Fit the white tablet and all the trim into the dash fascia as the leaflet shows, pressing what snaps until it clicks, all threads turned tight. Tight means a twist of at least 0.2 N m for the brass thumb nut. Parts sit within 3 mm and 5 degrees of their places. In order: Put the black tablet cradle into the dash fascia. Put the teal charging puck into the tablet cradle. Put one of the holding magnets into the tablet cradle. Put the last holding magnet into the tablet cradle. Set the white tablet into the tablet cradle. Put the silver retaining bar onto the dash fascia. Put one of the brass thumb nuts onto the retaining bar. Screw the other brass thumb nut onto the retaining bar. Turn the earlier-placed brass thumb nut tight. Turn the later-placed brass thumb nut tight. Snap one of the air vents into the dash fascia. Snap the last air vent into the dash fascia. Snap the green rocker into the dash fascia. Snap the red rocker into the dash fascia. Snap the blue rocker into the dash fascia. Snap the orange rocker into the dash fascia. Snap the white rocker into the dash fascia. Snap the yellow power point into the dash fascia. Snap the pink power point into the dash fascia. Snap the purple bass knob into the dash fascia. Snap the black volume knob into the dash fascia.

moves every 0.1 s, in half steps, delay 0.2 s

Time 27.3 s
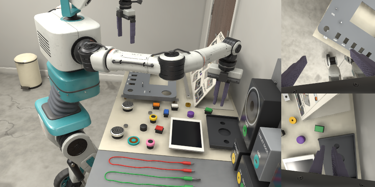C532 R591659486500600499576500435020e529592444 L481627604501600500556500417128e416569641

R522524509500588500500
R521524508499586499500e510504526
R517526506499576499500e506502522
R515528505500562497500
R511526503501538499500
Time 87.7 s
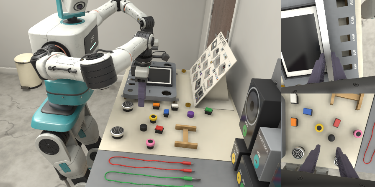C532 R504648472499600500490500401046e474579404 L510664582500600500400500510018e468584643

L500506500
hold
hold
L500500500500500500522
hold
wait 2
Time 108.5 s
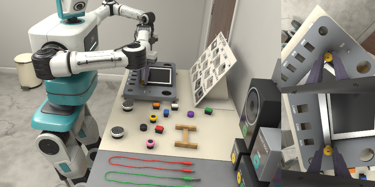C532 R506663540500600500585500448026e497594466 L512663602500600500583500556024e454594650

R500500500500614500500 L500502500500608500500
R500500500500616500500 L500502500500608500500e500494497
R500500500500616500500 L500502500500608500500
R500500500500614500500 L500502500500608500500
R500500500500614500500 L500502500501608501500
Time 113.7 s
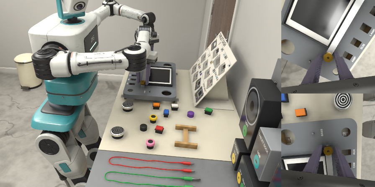C532 R506663540499600500405499531036e497596466 L512663602500600500416500446036e454594650

R500500500500500500464 L500500500500502500464
hold
L500500500500500500500
hold
hold
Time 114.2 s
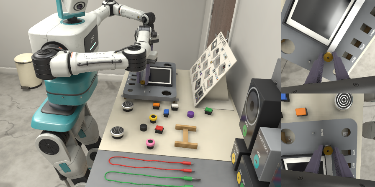C532 R506663540499600500405499531026e497596466 L512663602500600500415500447026e454594650

hold
R500500500500528500500 L500500500500526500500
R500500500500574500500 L500500500500574500500
R500502500500604500500 L500500500500604500500e499492499
R500502500500614500500 L500500500500614500500
R500502500500616500500 L500500500500616500500
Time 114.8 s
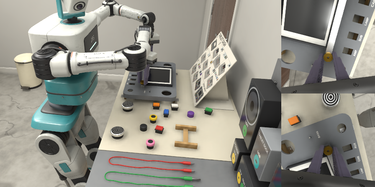C532 R506663540500600500430499572025e497596465 L512663602500600500400500491026e454593650

R500502500499616501500 L500500500500616500500
R500502500499598501500 L500500500500598500500
R500502500500566500500 L500500500500566500500
R501502499500546500500 L500500500500546500500
R501502499500540500500 L500500500500540500500
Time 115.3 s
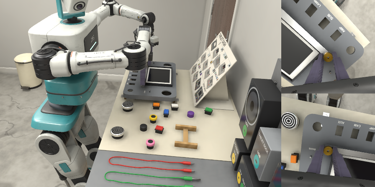C532 R506663540500600501516500599025e497595465 L512663602500600500434500575026e454594650

R501502499499538499500 L500500500500538500500
R501502499500538500500 L500500500500538500500
R501502499500556500500 L500500500500556500500
R501502499499586501500 L500500500500586500500
R501502499499590501500 L500500500500590500500
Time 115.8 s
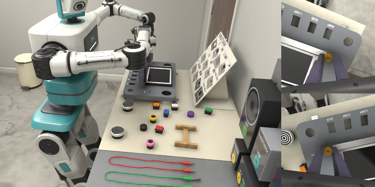C532 R506663540500600501556500583025e497595465 L512663602500600500472500596026e454594650

R501502499500566500500 L500500500500566500500e500494497
R501502499500546500500 L500500500500546500500
R501502499499540501500 L500500500500538500500
R501502499499538501500 L500500500500538500500
R501502499500538500500 L500500500500538500500
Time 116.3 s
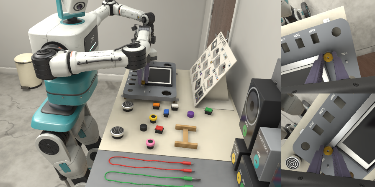C532 R506663540500600500593500536025e497594466 L512663602500600500532500595026e454594650

R501502499500556500500 L500500500500556500500
R501502499499586501500 L500502500500588500500
R501502499499608501500 L500502500501608501500
R500502500500616500500e500502497 L500502500501614501500
R500502500500616500500 L500502500500616500500
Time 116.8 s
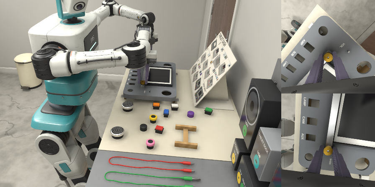C532 R506663540500600500595500469025e496593466 L512663602500600500585500553026e454594650

R499502499500616500500 L500502500499616501500e499494499
R499502499500616500500 L500502500499616501500
R499502499499614501500 L500502500500616500500
R500502500499614501500 L500502500500614500500
R500502500500616500500 L500502500501616501500
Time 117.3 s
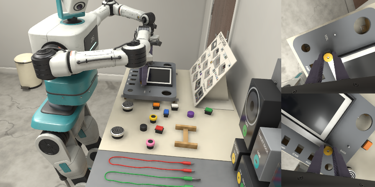C532 R506663540500600500514500401025e496592466 L512663602500600500585500448026e454594650

R500502500500616500500 L500502500500616500500
R500502500500616500500 L500502500500616500500
R500502500500616500500 L500502500500616500500e500492497
R500502500500616500500 L500502500500616500500
R500502500500588500500 L500502500500588500500
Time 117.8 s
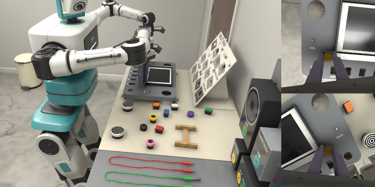C532 R506663540500600500418500443025e496590466 L512663602500600500491500400026e454594650

R500502500500542500500 L500502500500542500500
hold
hold
R500502500500500500511 L500502500500500500510
hold
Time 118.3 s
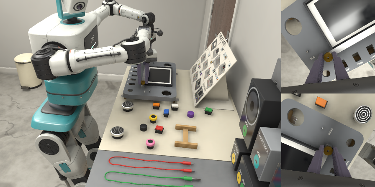C532 R506663540500600500402500481025e496589466 L512664602500600500452500412026e454593650

hold
hold
hold
L500500500
R500498500500490500500 L500498500500490500500
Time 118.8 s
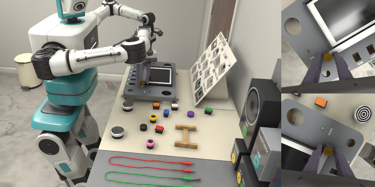C532 R506664540500600500402500481036e496589466 L512664602500600500452500412036e454594650

R500500500500450500500 L500498500500450500500
R500500500500408500500 L500500500500408500500
R500500500500388500500 L500500500500388500500
R499500501500384500500 L500500500500384500500
R500500500500384500500 L500500500500384500500
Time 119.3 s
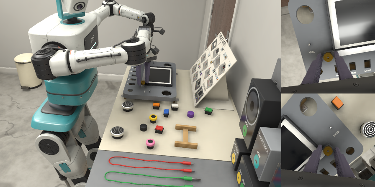C532 R506663540500600500429500429036e496591466 L512664602500600500509500400036e454594650

R501500501500384500500 L500500500500384500500
R501500501500386500500 L500502500500384500500e500492497
R500500500500386500500 L500500500500386500500
R500500500500384500500 L500498500500386500500
R500500500500384500500 L500500500500384500500
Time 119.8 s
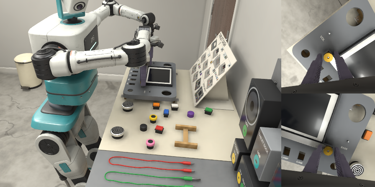C532 R506663540500600500531500405036e496593466 L512664602500600500593500464036e454593650

R500500500500384500500 L500500500500384500500
R500500500500384500500 L500500500500384500500
R500500500500386500500 L500500500500384500500
R500500500500386500500 L500500500500384500500
R500500500500384500500 L500500500500386500500e499494499
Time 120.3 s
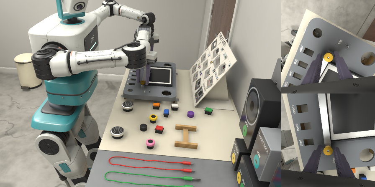C532 R506663540500600500599500486036e497594466 L512664602500600500574500567036e454594650

R500500500501384501500 L500502500501386499500
R500500500501384501500 L501500499501384499500
R500500500500384500500 L500500500500384500500
R500500500499384499500 L501500501500384500500
R500500500500386500500 L500500500500384500500
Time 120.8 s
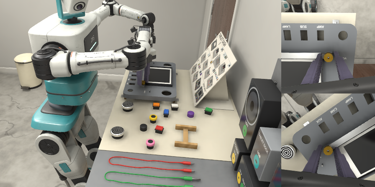C532 R506663540500600500557500582036e497595466 L512664602500600500473500596036e454594650

R500500500500386500500 L500500500500386500500
R500500500500384500500 L500500500500386500500e499494499
R500502500500384500500 L500500500500384500500
R500502500500384500500 L500500500500384500500
R500500500500384500500 L499502501501384501500
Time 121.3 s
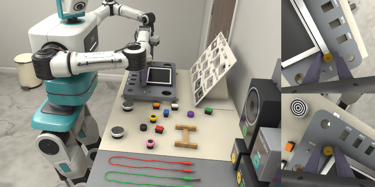C532 R506663540500600500452500588036e497596466 L512663602500600500402500519036e454593650

R500500500500394500500 L500500500501392501500
R500500500500434500500 L500498500500434500500
L500500500500478500500
hold
hold
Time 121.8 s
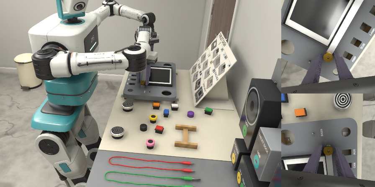C532 R506663540499600500405499532036e497596466 L512664602500600500415500447036e454594650

R500500500500500500464 L500500500500500500465
hold
hold
hold
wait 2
R500500500500508500500 L500500500500510500500
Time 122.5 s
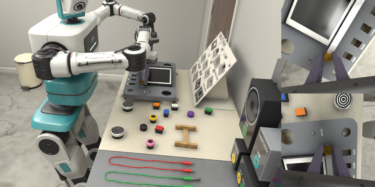C532 R506663540499600500405499532024e497596466 L512664602499600500415500447026e454594650

R500500500500550500500 L500500500500550500500
R500500500500592500500 L500500500500592500500e497492500
R500500500500610500500 L500500500500612500500
R500500500500616500500 L500500500500616500500
R500500500500616500500 L500500500500616500500
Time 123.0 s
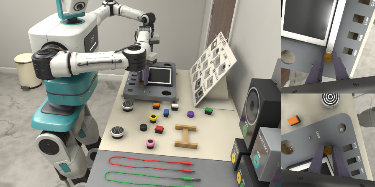C532 R506664540499600500431500572024e497596466 L512664602500600500400500493026e454593649

R500500500500616500500 L500500500499614501500
R500500500500616500500 L500500500499614501500
R500500500500614500500 L500500500500616500500
R500500500499614501500 L500500500500616500500
R500500500499616501500 L500500500500616500500e497496500
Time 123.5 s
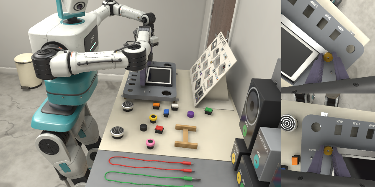C532 R506664540500600500534500594024e497595466 L512664602500600500449500586026e454594650

R500500500500616500500 L500500500500616500500
R500500500500616500500 L500500500499616501500
R500500500500616500500 L500500500499616501500
R500500500500616500500 L500500500499614501500
R500500500500616500500e500504497 L500500500499614501500
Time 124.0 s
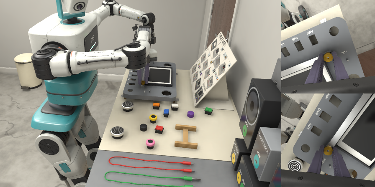C532 R506664540500600500599500512024e497594466 L512664602500600500554500584026e454594650

R500500500500614500500 L500500500499616501500e497494500
R500500500500614500500 L500500500499616501500
R500500500500610500500 L500500500500610500500
R500500500500584500500 L500500500500582500500
R500500500500554500500 L500500500500554500500
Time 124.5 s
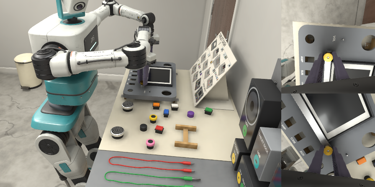C532 R506664540500600500556500417024e496593466 L512664602500600500600500490026e454594650

R500500500500540500500 L500500500500542500500
R500500500500538500500 L500500500500538500500
R500500500500538500500 L500500500500538500500
R500500500500544500500 L500500500500544500500
R500500500501570501500 L500500500500570500500
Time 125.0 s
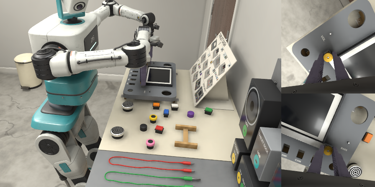C532 R506664540500600500509500400024e496593466 L512664602500600500582500443026e454594650

R500500500501600501500 L500500500500600500500
R500500500500612500500 L500500500500612500500e500492497
R500500500500614500500 L500500500500614500500
R500500500500616500500 L500500500500616500500
R500500500500608500500 L500500500500608500500
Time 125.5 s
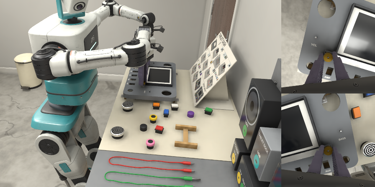C532 R506664540500600500433500426024e496591466 L512664602500600500514500401026e454593650

R500500500500566500500 L500500500500566500500
R500500500500522500500 L500500500500522500500
R500500500500504500500
hold
R500500500500500500512 L500500500500500500511
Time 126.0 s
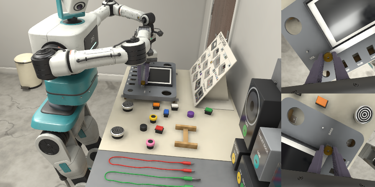C532 R506664540500600500402500480024e496590466 L512664602500600500453500412026e454594650

hold
hold
hold
hold
hold
R500500500500492500500 L500500500500492500500
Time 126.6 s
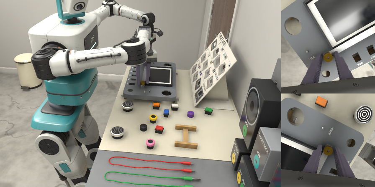C532 R506664540500600500402500480036e496590466 L512664602500600500453500412037e454594650

R500500500500450500500 L500500500500452500500
R500500500500408500500 L500500500500408500500
R500500500500390500500 L500500500500388500500
R500500500500384500500 L500500500500384500500
R501500499500384500500 L500502500500384500500e503496497
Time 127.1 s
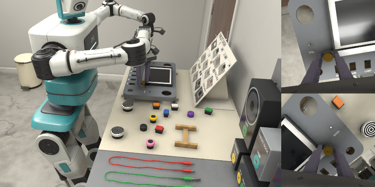C532 R506664540500600500429500429036e496591466 L512664602500600500509500400037e454594650

R500500500500384500500 L500500500500384500500
R500500500500384500500 L500498500500384500500
R500500500500384500500 L500500500500384500500
R500500500501386499500 L500500500500386500500
R500500500501386499500 L500500500500386500500e499494499
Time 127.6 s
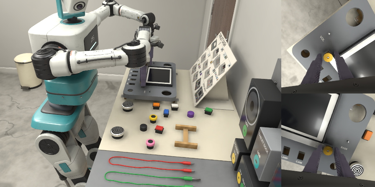C532 R506664540500600500532500405036e496593466 L512664602500600500593500464037e454594650

R500500500500384500500 L500500500500384500500
R500502500500384500500 L500500500500384500500
R500502500500384500500 L500502500500384500500
R500500500500384500500 L500500500500384500500
R500498500500384500500 L500498500501386499500
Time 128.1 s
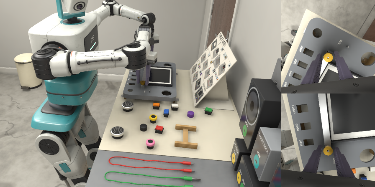C532 R506664540500600500600500498036e497594466 L512664602499600500566500575037e454594650

R500500500500386500500 L500500500501386499500e497496500
R500500500500386500500 L500500500500384500500
R500500500500384500500 L500500500500384500500
R500500500500384500500 L500500500500384500500
R500500500500384500500 L500500500500384500500
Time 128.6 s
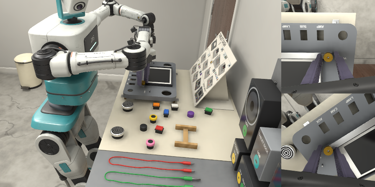C532 R506664540500600500556500583036e497595466 L512664602500600500473500596037e454594650

R500500500500384500500 L500500500500384500500e499492499
R500500500500386500500 L500500500500386500500
R500500500500386500500 L500500500501386499500
R500500500500384500500 L500502500500384500500
R500500500500384500500 L500500500500384500500
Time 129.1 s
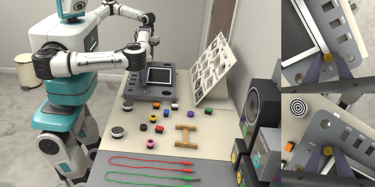C532 R506664540500600500452500587036e497596466 L512664602500600500402500519037e454593650

R500500500500392500500 L500500500500392500500
R500500500500434500500 L500500500500434500500
R500500500500478500500 L500500500500478500500
hold
hold
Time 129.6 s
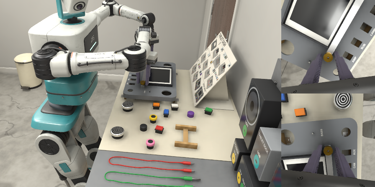C532 R506664540499600500405499531036e497597466 L512664602500600500415500447037e454594650

R500500500500500500464 L500500500500500500464
hold
hold
hold
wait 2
R500500500500508500500 L500500500500508500500
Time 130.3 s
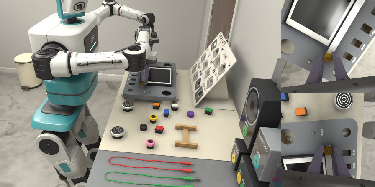C532 R506664540499600500405499531026e497597466 L512664602500600500415500447024e454594650

R500500500500550500500 L500500500500548500500
R500500500499592499500 L500500500500590500500
R500500500499608499500 L500500500500608500500
R500500500500612500500 L500500500500610500500e500492497
R500500500500614500500 L500500500500612500500
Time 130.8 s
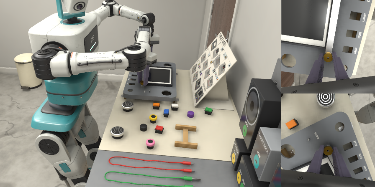C532 R506664540500600500438500578025e497596466 L512664602500600500400500501024e454594650

R500500500500614500500 L500500500500612500500
R500500500500614500500 L500500500500610500500
R500500500500612500500 L500500500500610500500
R500500500500612500500 L500500500500612500500
R500500500500614500500 L500500500500612500500
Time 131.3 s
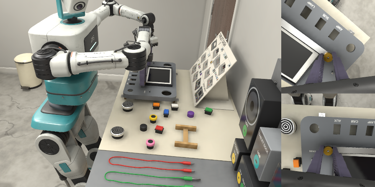C532 R506664540500600500540500592025e497595466 L512664602500600500452500588024e454594650

R500500500500614500500 L500500500500612500500
R500500500500614500500 L500500500500612500500e499494499
R500500500500612500500 L500500500500610500500
R500500500500612500500 L500500500500610500500
R500500500500614500500 L500500500500612500500
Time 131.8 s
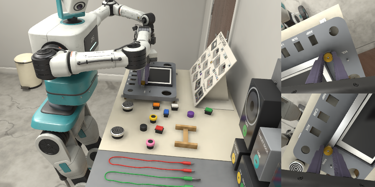C532 R506664540500600500600500507025e497594466 L512664602500600500554500584024e454594650

R500500500500614500500e500502500 L500500500500612500500
R500500500500612500500 L500500500500612500500
R500500500500612500500 L500500500500612500500
R500502500501614501500 L500500500500610500500
R500502500501608501500 L500500500500606500500e499494499
